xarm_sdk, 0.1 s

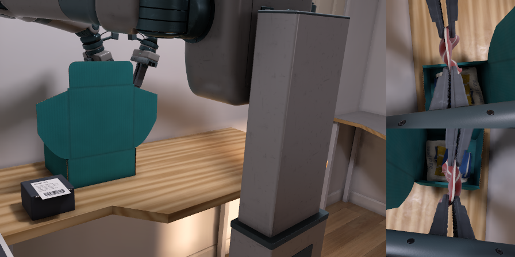R 614 -39 275, 2 35 -94, 99 -11 -2, 9. L 620 48 276, -2 -35 -93, -100 1 2, 3. Base. Camera -568 721 547, 71 -65 -27, -66 -75 6
right.set_servo_cartesian([614.4, -38.6, 275.4, -178.9, -20.3, 83.4])
right.set_gripper_position(59)
left.set_servo_cartesian([619.9, 48.4, 276.1, 178.9, -20.8, -90.2])
left.set_gripper_position(19)
base.move(0.0, 0.0, 0.0)

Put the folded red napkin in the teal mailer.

right.set_servo_cartesian([612.9, -41.0, 276.3, -179.0, -20.5, 83.4])
right.set_gripper_position(38)
left.set_servo_cartesian([618.7, 45.8, 277.2, 179.1, -20.6, -90.3])
left.set_gripper_position(0)
base.move(1.3, 54.5, -0.1)
